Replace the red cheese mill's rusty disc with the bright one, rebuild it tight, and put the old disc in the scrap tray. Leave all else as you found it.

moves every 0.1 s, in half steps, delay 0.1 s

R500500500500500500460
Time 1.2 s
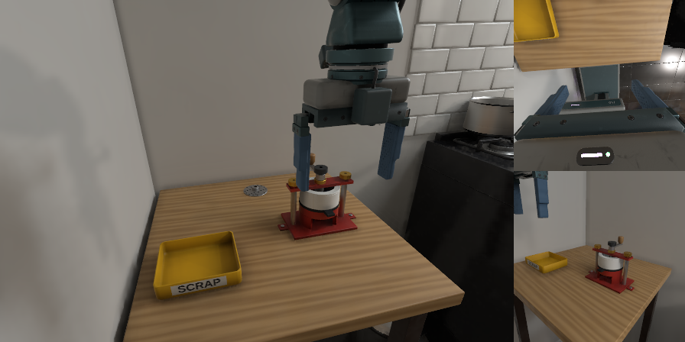C523 R529538329500600500597500523110e544458245

R502500507500512500460
R502498518500534500460
R504498538500558500475
R506500559500580500500
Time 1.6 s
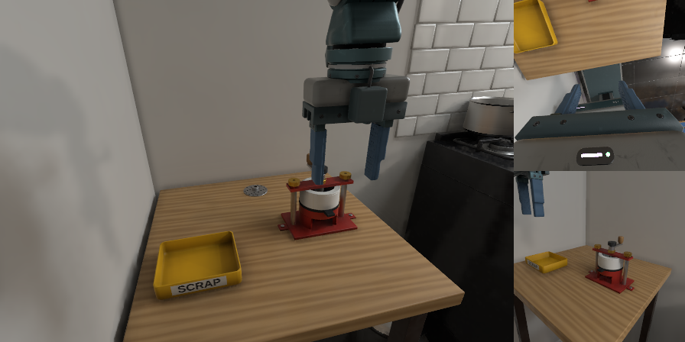C523 R529538333500600500600500501046e543458248

R510504576500592500500
R511506584500596500500
R511506587501596499500
R511506587501596499500
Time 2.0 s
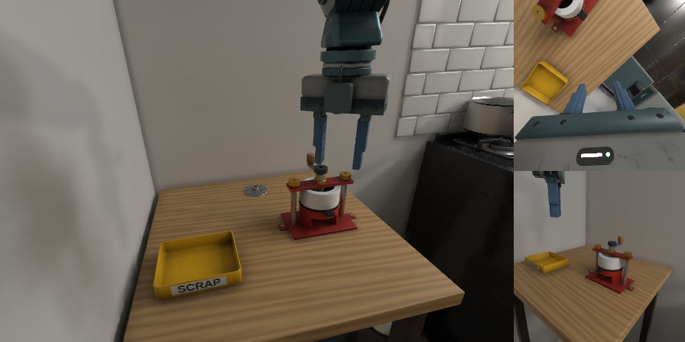C523 R531539349500600500580500439046e541461264

R511508587501596499500
R511508587500596500500
R511508587501594501500
R509510586503594500500
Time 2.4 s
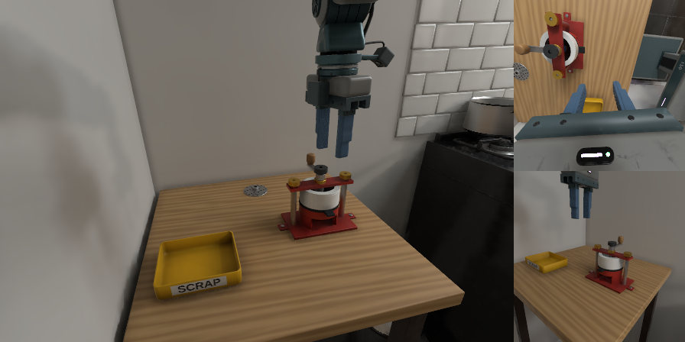C523 R533540367500600499524499403046e538467281

R509510586501596499500
R508512587501596499500
R511516584501596499500
R510518579503596500500
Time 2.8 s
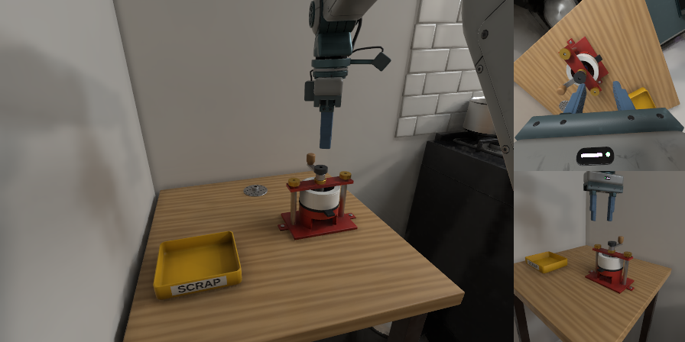C523 R534543385500600499458499409046e534476298

R508518563503584500500
R505516542503568500500
R502512518500544500500
R502506504500520500500
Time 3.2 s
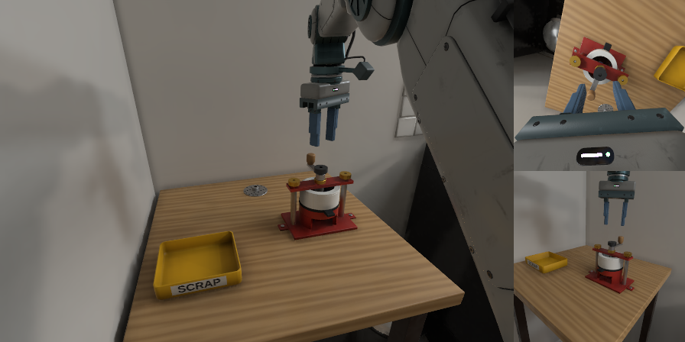C523 R535546394500600499419500442046e532484307

hold
R500498500
hold
hold
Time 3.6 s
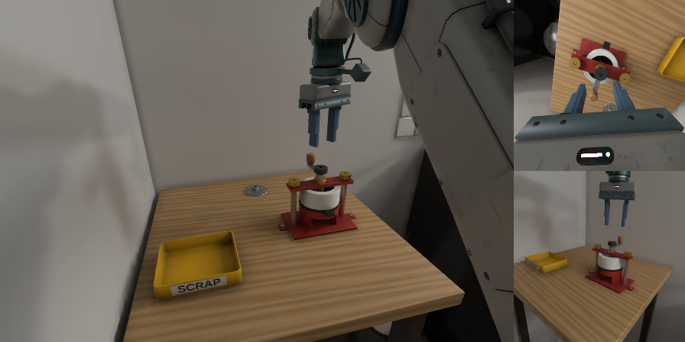C523 R535546394500600500419500442046e532484307

R500512497
R498528496
R498548496
R497564495500498500500
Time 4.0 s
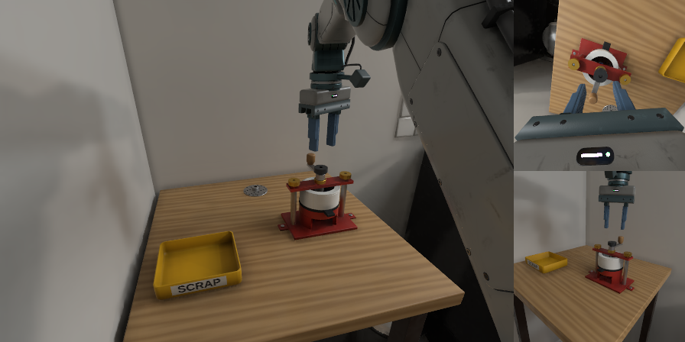C523 R535551394500600500419500442046e531484307

R498566496
R497556497
R500536500
R501516499
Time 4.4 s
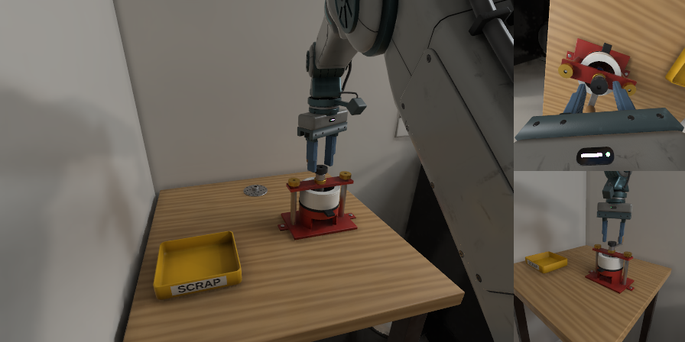C523 R535563393500600500419500441046e530486308

hold
hold
R500500500500500500475
hold
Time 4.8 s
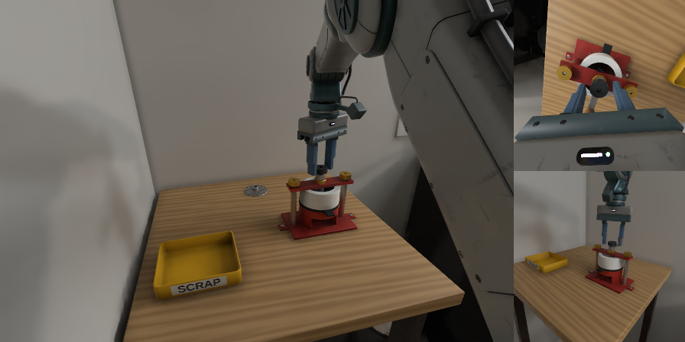C523 R535563393500600500419500441029e530485308

hold
hold
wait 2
R500500500500458500500
R500500500500414500500
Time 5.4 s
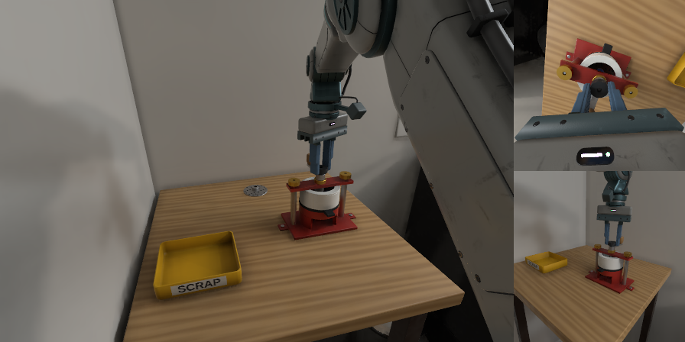C523 R535563393500600500425500434029e531485308

R500500500499386501500
R500500500499380501500
R500500500499378501500
R500500500499380501500
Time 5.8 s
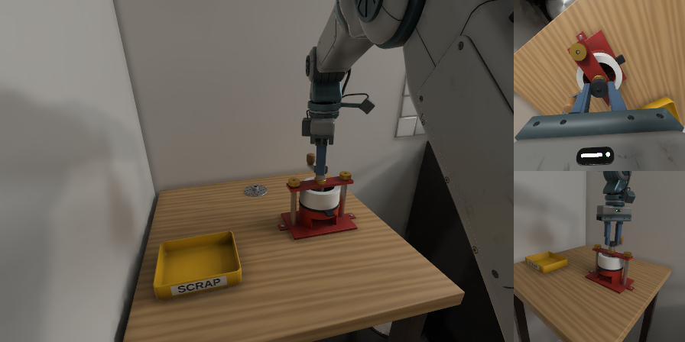C523 R535563393500600500498500400029e536484307

R500500500499380501500
R500500500499378501500
R500500500497378500500
R500500500497378500500
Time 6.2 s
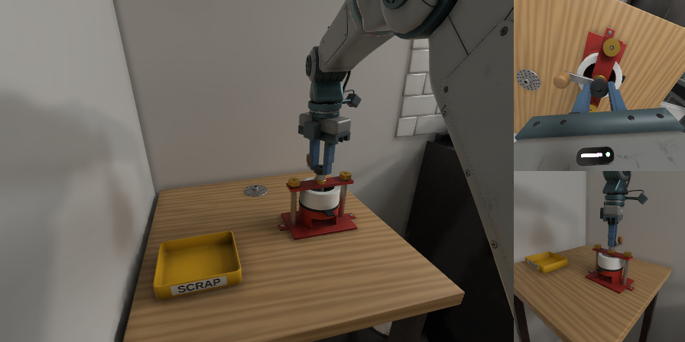C523 R535563393500600501574501433029e541484307

R499500501497378500500
R499500501497378500500
R499500501499378499500e533506505
R499500501500378500500
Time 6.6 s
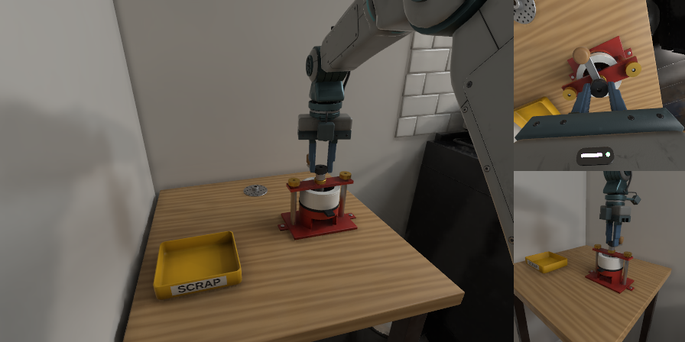C523 R535563393500600500599500512029e547484308

R499500501500380500500
R499500501500380500500
R499500501500378500500
R499500501499378499500
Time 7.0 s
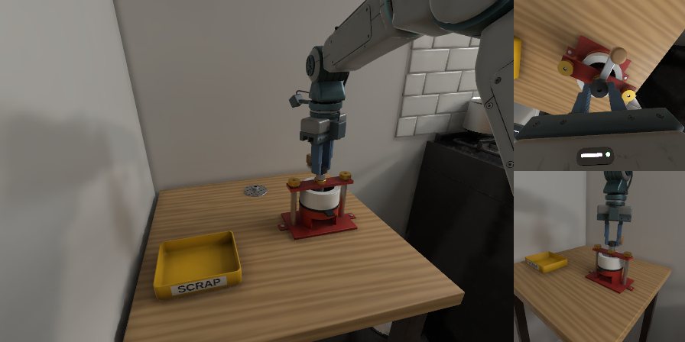C523 R535563393500600500556500583029e553485308

R499500501499378499500
R499500501499378501500
R499500501499378501500
R499500501497378500500
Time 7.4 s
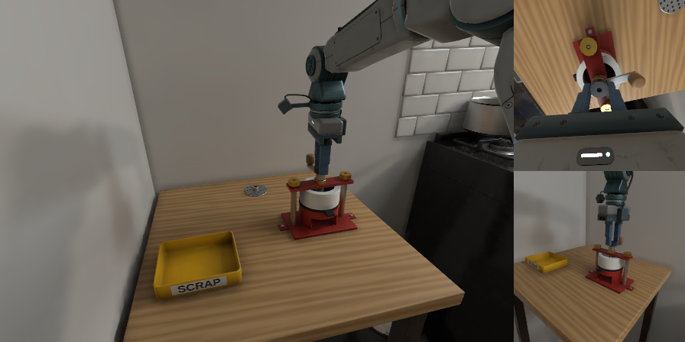C523 R535563393500600501463499593029e558487309

R497500500497380500500
R497500500497380500500
R497500500497382500500
R497500500499394499500
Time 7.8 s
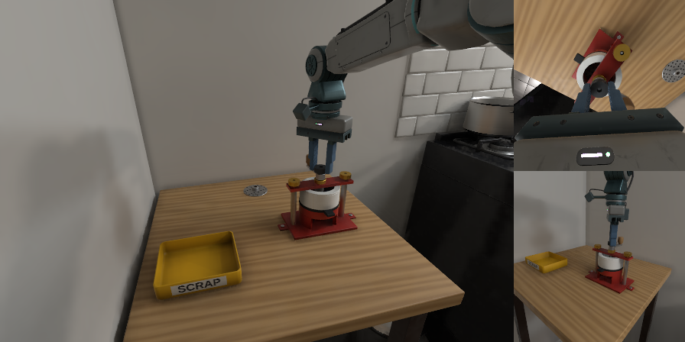C523 R535563393500600500410500544029e563489310

R497500500500434500500
R499500501500474500500
hold
hold
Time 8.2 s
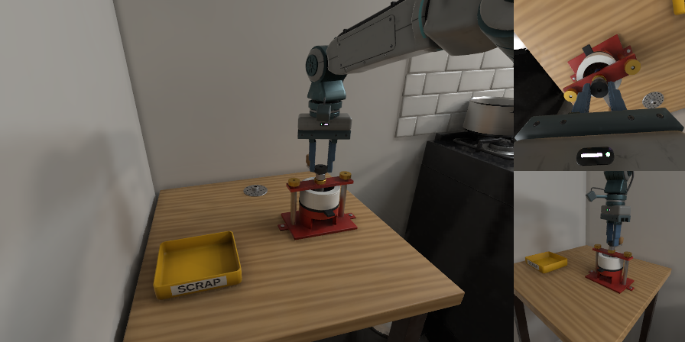C523 R535563393500600501401500516029e565490311

R497500500499500499510
hold
hold
hold
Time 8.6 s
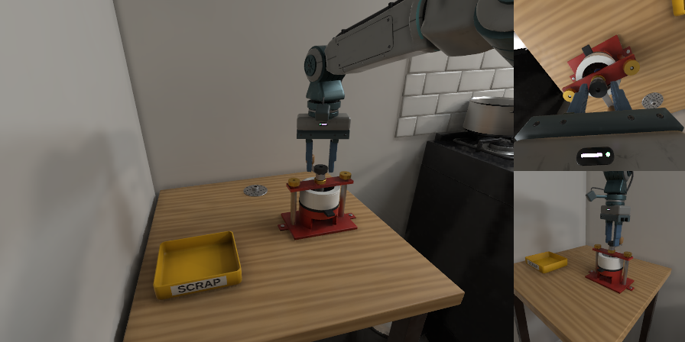C523 R535563393500600500401500515039e564491311

R503500500500508500500
R500500500500544500500e499498499
R500500500501584501500
R500500500500610500500
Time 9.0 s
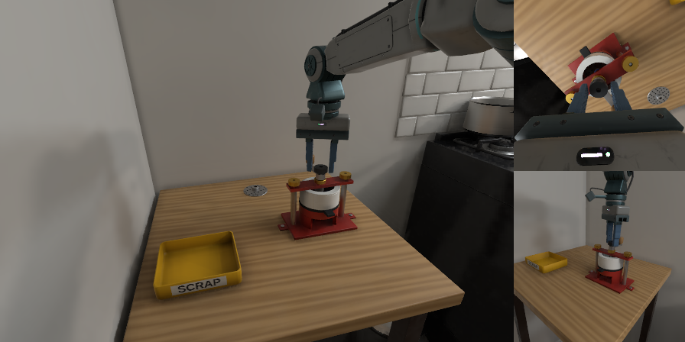C523 R535563393500600500414500552039e563490311

R501500499500618500500
R500500500500620500500
R501498499501620499500
R501498499501622499500
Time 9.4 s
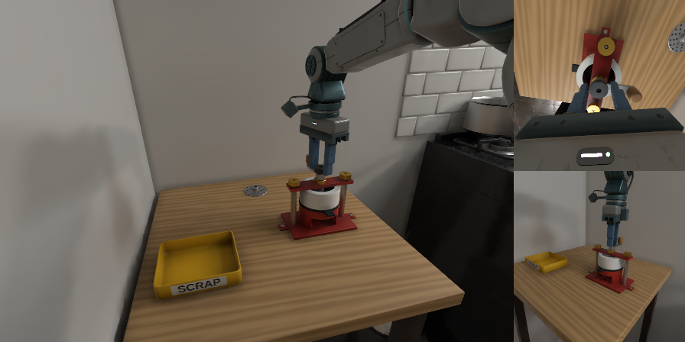C523 R535563393500600500472500596039e558487310

R500498500500622500500
R500500500500622500500
R500500500500620500500
R500500500500620500500
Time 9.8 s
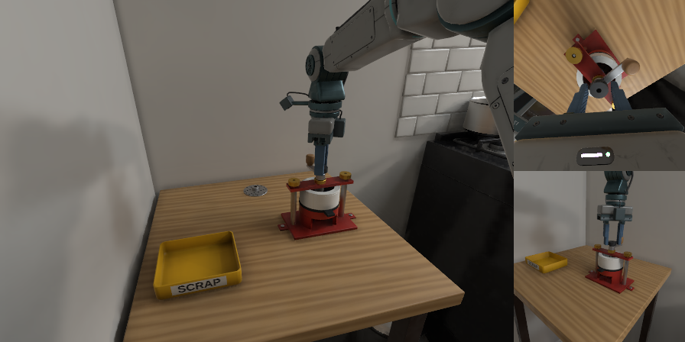C523 R535563393500600500555500584039e552485309

R500500500500622500500
R500500500500622500500
R499500499500620500500
R501500499500620500500e480498498
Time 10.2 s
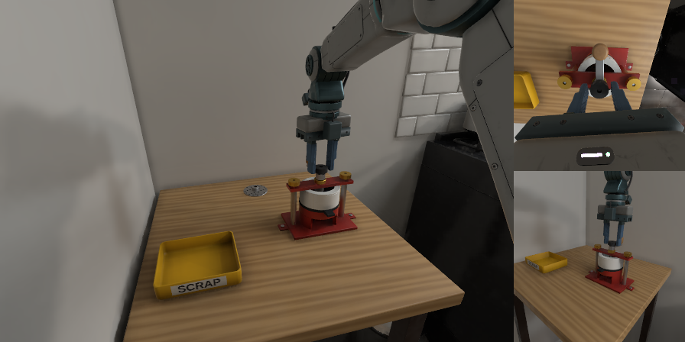C523 R535563393500600500599500514039e546484308

R500500500500622500500
R500498500500622500500
R497498500501622499500
R500500500501620499500
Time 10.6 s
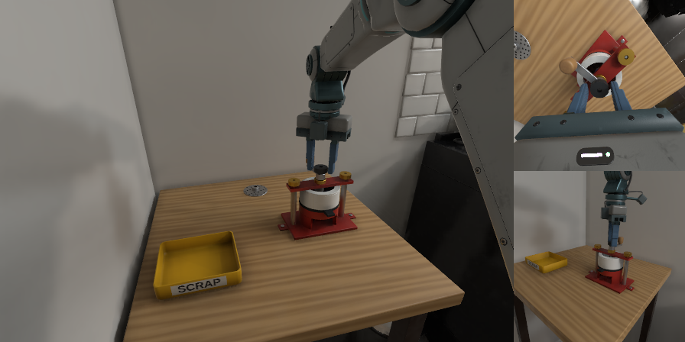C523 R535563393500600500575500434039e541484308

R500500500500620500500
R500500500500622500500
R500500500500622500500
R500500500500622500500
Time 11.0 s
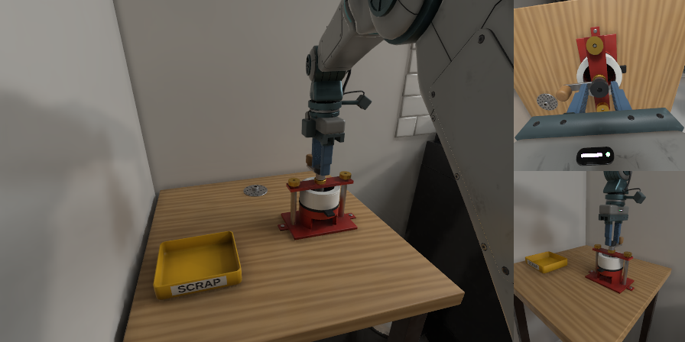C523 R535563393500600500499500400039e536484307

R501500499500620500500
R500500500501616499500
R500500500501604499500
R500500500500566500500
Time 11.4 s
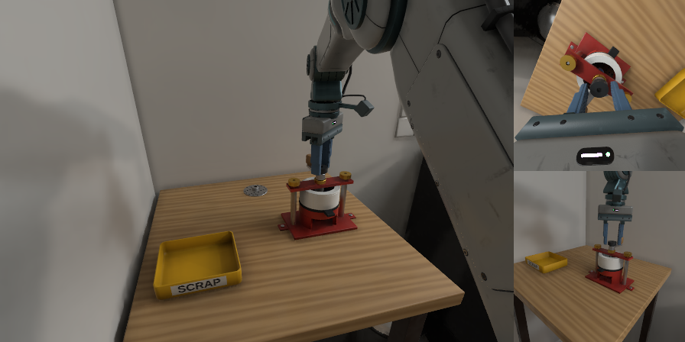C523 R535563393500600500427500432039e530485307

R501500499500528500500
hold
hold
R500500500500498500482
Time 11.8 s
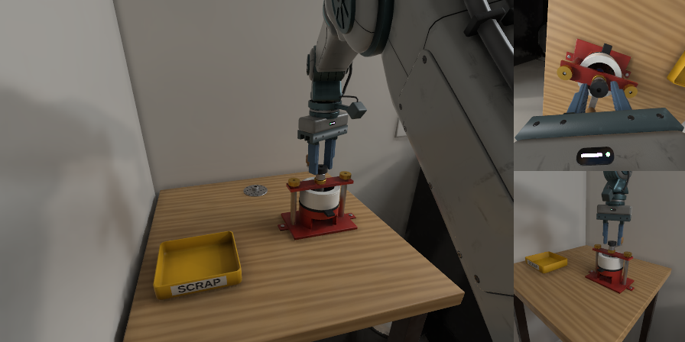C523 R535563393500600500419500442039e529485307

hold
hold
hold
R500500500500492500500
R500500500499456501500
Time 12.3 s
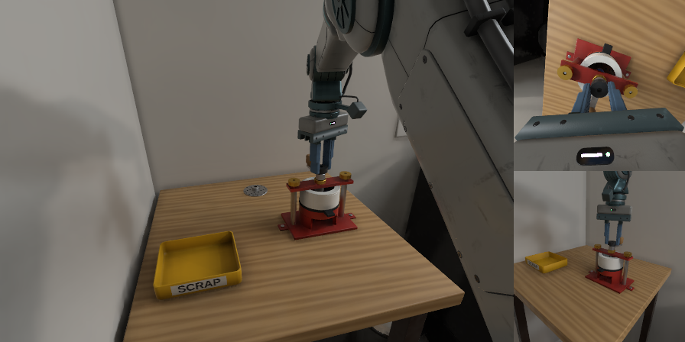C523 R535563393500600500420500440029e530485307

R500500500499416501500e526496501
R500500500499392501500
R500500500499382501500
R500500500497380500500
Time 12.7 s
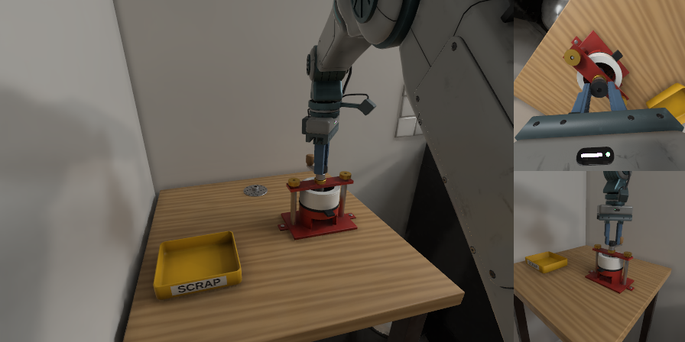C523 R535563393500600501476501403029e535484307

R500502500497378500500
R500502500497378500500
R499502499497378500500
R500502500497380500500
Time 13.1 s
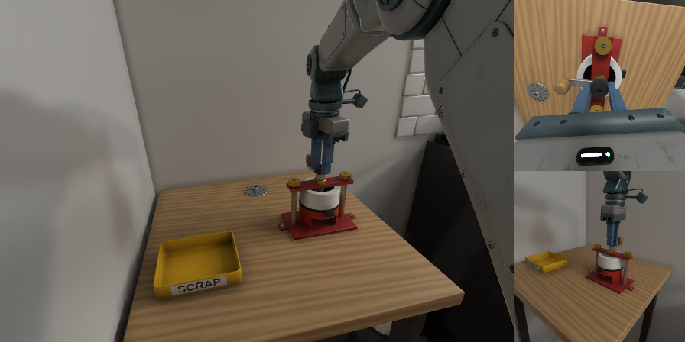C523 R535562393500600501558501419029e540484307

R500502500497380500500
R500502500497378500500
R500502500499378499500
R500502500499378499500e531506504
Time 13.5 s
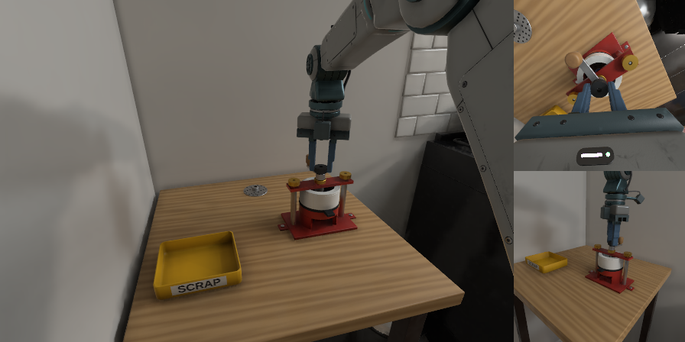C523 R535562393499600501600501491029e545484308

R500502500499378499500
R500502500499378499500
R500502500499378499500
R500502500499378499500
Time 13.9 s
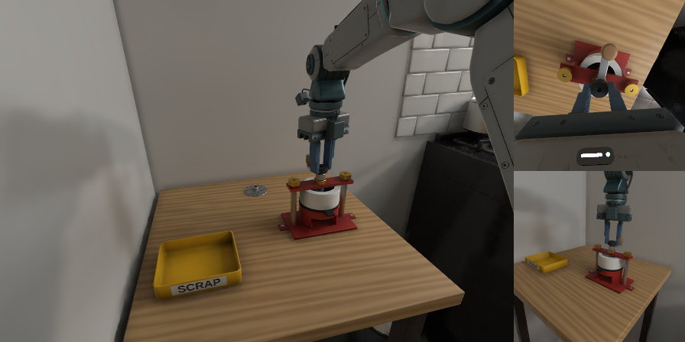C523 R535562393499600500572500570029e551485308

R500502500499380499500
R500502500499380499500
R500502500500378500500
R500502500500378500500
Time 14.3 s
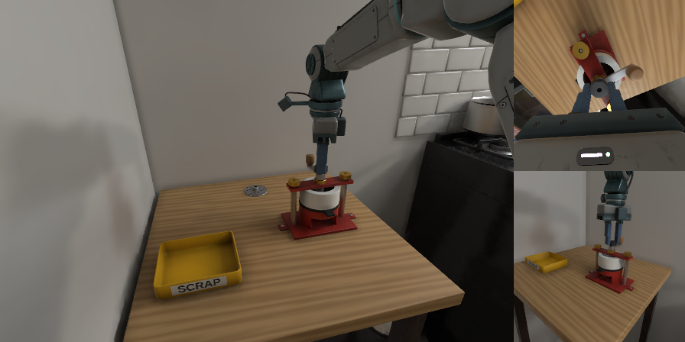C523 R535562393500600500495500600029e556486309

R500502500500378500500
R500502500500378500500
R499502501499380499500
R499502501499384499500e532518509
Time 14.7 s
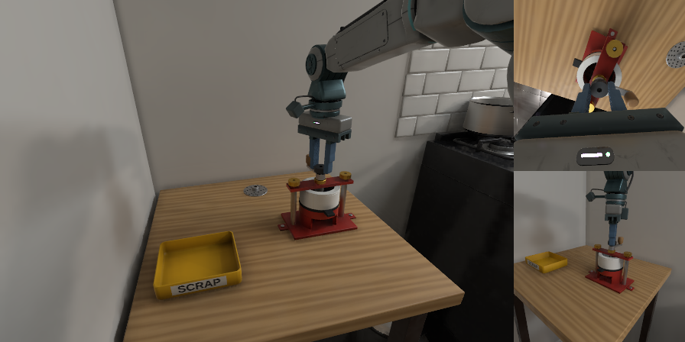C523 R535562393500600500421500561029e561489310

R499502501500394500500
R500502500500432500500
R500502500499474499510
R500502500499496499500
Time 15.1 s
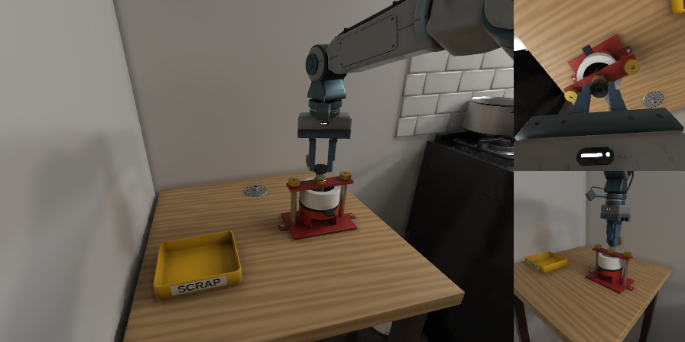C523 R535562393500600500401500516039e566491311

R499500501500500500500
hold
R500500500500508500500
R500500500500544500500
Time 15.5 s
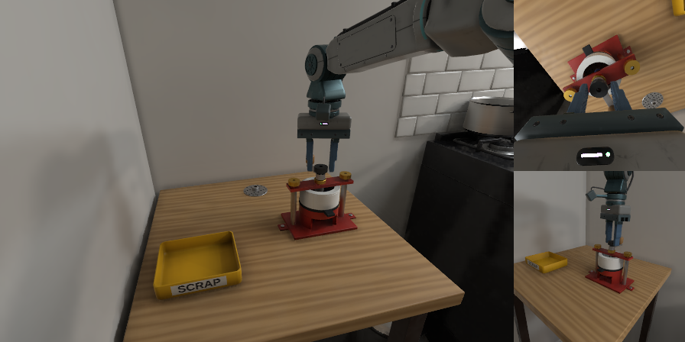C523 R535562393500600500401500517039e565491311

R500500500500584500500
R500498500500610500500
R500500500500618500500
R500500500501620499500
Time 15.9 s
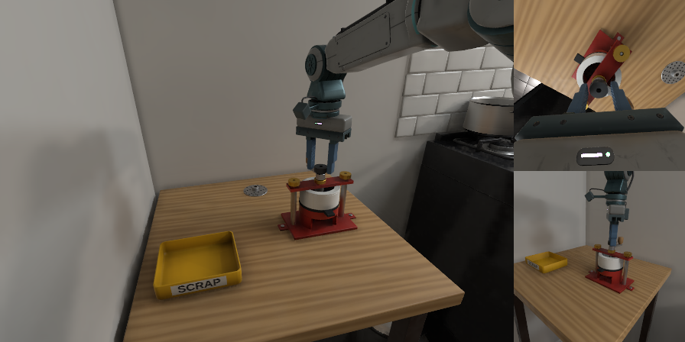C523 R535562393500600500435500576039e561488310

R501500499501620499500
R499500499500622500500
R500500500500622500500
R500500500500622500500
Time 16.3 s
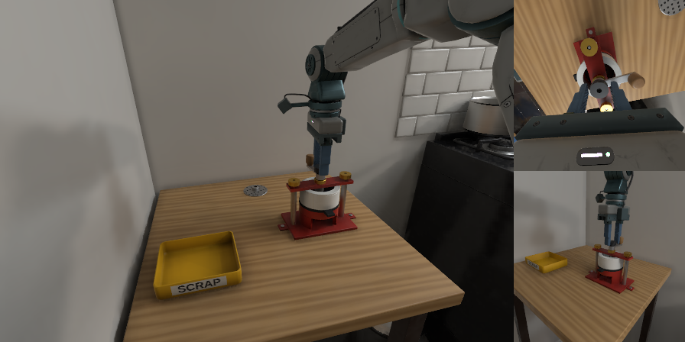C523 R535562393500600500515500599039e555486309

R500498500500620500500
R501498499500620500500
R500500500500622500500
R500500500499622499500
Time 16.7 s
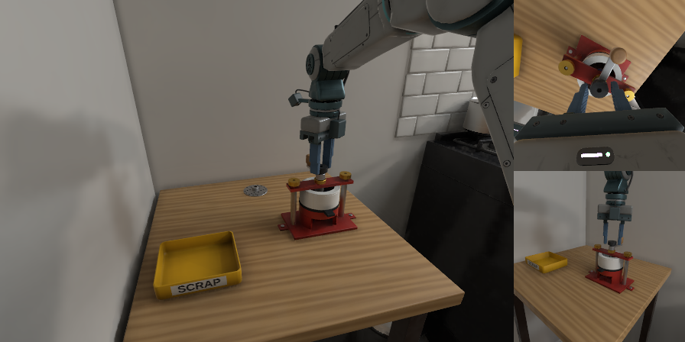C523 R535562393499600500585500553039e549484308

R500500500499620499500e479500500
R500500500501620499500
R501500499501622499500
R499498499500622500500
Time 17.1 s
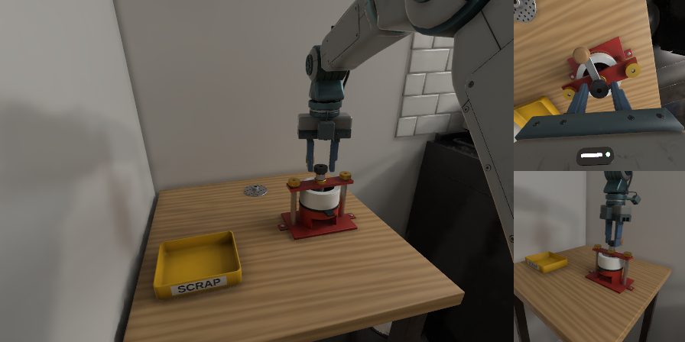C523 R535562393500600500596500471039e544484308

R500500500500622500500
R500500500500620500500
R500500500501620499500
R500500500501622499500
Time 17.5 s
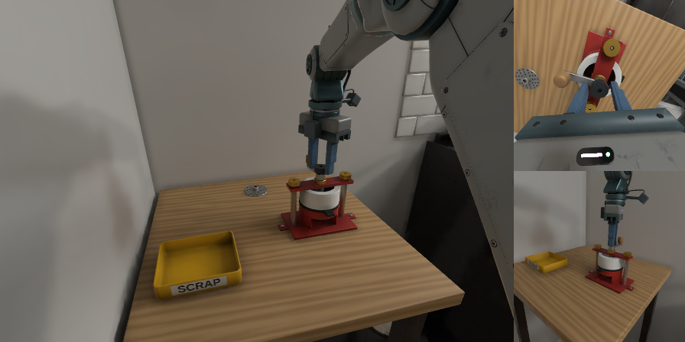C523 R535562393500600500541500409039e539484308

R500500500501622499500
R500500500500622500500
R500500500500620500500
R500500500500616500500
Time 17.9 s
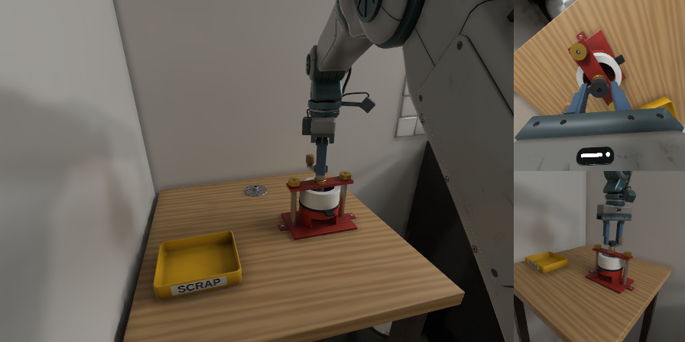C523 R535562393500600500457500410039e533485308

R500500500501604499500
R500500500501566499500
R500500500500528500500
hold
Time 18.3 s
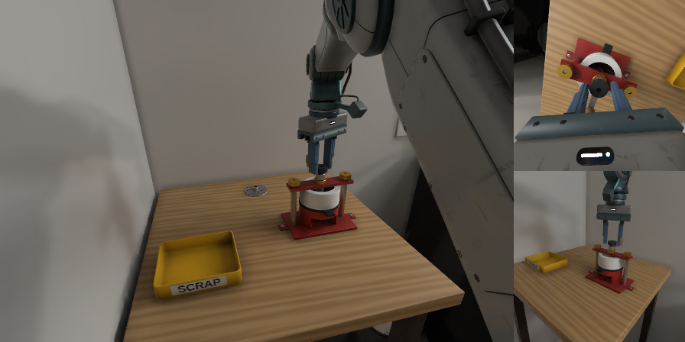C523 R535562393500600500419500441039e529485307

hold
R500498500500498500482
hold
hold
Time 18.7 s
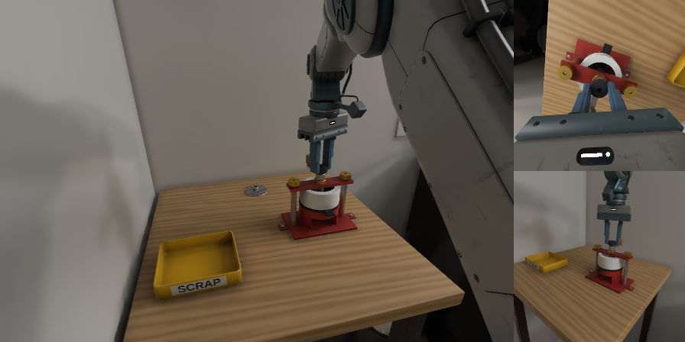C523 R535562393500600500419500441029e530485308

hold
R500500500500492500500
R500500500500456500500
R500500500500418500500
R500500500500392500500e531494498
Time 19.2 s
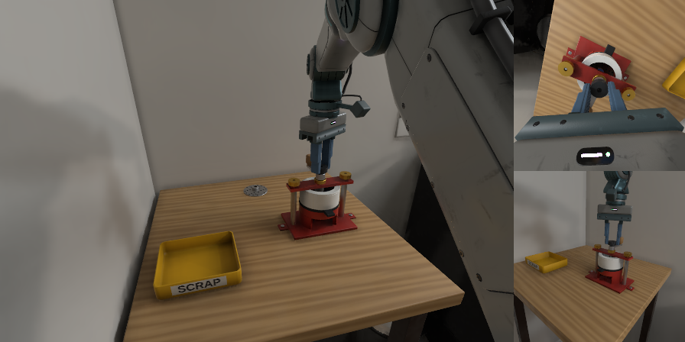C523 R535562393500600500439500421029e531485307

R500500500500382500500
R500500500500378500500
R500500500499378501500
R500500500499378501500
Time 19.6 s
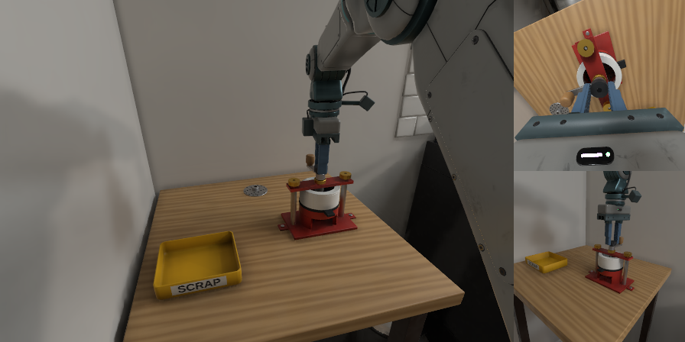C523 R535562393500600500519500402029e537484307

R500500500499378501500
R500500500499380501500
R500500500497380500500
R500500500497378500500
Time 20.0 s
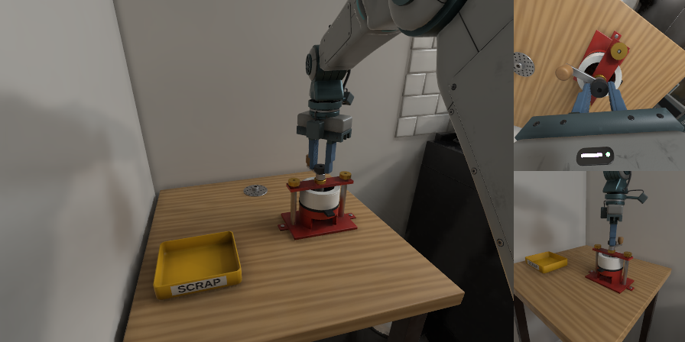C523 R535562393500600500587500450029e543484307

R500500500497378500500
R500500500497378500500
R500500500497378500500
R500500500499378499500
